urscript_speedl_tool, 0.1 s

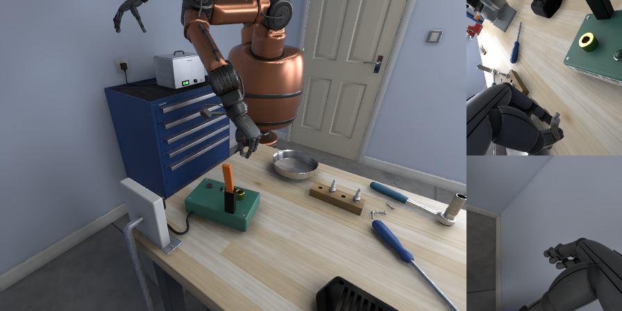R -402 42 1049, 0 100 0, -99 0 -15, 81, tips 13 -10 103, 18 89 104, 3 90 105, -11 90 102. L 40 345 605, -5 99 12, -78 -12 62, 1, tips 14 -28 104, 13 -47 106, 5 -37 54, -8 -35 48. Camera 447, 1 50 86, 100 -1 0

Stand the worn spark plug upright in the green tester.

speedl(in_tool([0.000, 0.000, 0.000, 0.00, 0.00, 0.00]), a=5) # right
rq_move(0) # right
set_thumb([0.000, 0.000, 0.000]) # right
set_index([0.000, 0.000, 0.000]) # right
set_middle([0.000, 0.000, 0.000]) # right
set_ring([0.000, 0.000, 0.000]) # right
speedl(in_tool([0.063, -0.025, -0.056, -0.13, 0.57, 0.31]), a=5) # left
rq_move(255) # left
set_thumb([0.000, 0.000, 0.000]) # left
set_index([0.000, 0.000, 0.000]) # left
set_middle([0.000, 0.000, 0.000]) # left
set_ring([0.000, 0.000, 0.000]) # left
